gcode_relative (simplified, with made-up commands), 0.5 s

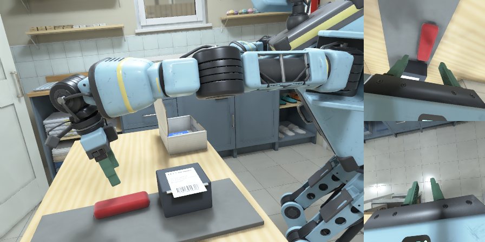R 454 -434 926, 27 -41 -87, -85 -52 -2, 30. L 597 468 925, -22 -13 -97, 49 -87 1, 78. Base. Camera 276 967 1220, 25 -92 -31, -97 -24 -9

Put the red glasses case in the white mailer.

T2 G91 G1 X-0.2 Y-1.6 Z-45.7 A0.0 B0.0 C0.8 S78.2
